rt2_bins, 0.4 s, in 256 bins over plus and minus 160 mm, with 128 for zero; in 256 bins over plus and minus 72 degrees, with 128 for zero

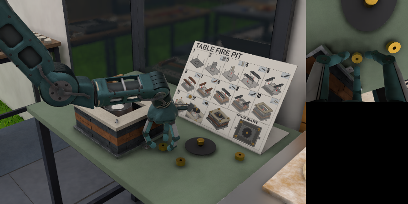R 472 -264 26, 0 0 -100, -99 -15 0, 46, tips 0 -31 152, 27 16 153, -27 15 152. Base. Camera -330 -630 603, 81 40 -44, 44 -90 -2

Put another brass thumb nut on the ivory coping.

0 128 128 122 128 128 128 236 128 133 127 122 124 127 133 126 127 128 128 128
